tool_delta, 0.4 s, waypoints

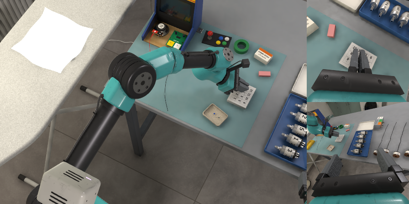R 432 1316 407, 10 34 93, 98 11 -15, 94. L 265 1476 823, 76 64 -10, -13 0 -99, 5. Camera 2350, -4 89 46, 100 5 0

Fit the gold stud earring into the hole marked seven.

R500500500 L500500503500500500501
